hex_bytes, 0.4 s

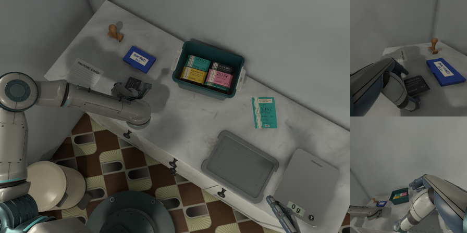R 160 603 -47, -59 54 59, 64 -13 76, 93, tips 15 -10 122, 21 103 119, 4 105 123, -13 105 119, -28 101 98. L -170 989 401, 19 84 52, 93 2 -38, 42, tips 15 -6 122, 15 -89 122, 6 -36 87, -9 -32 79, -18 -32 70. Camera 1010, 0 96 28, 100 0 0

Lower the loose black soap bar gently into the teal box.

8008008008008008000008008008008008008008008008008008008008008008007C280185E8008008008DB800800800800800800800800800800800800800800800
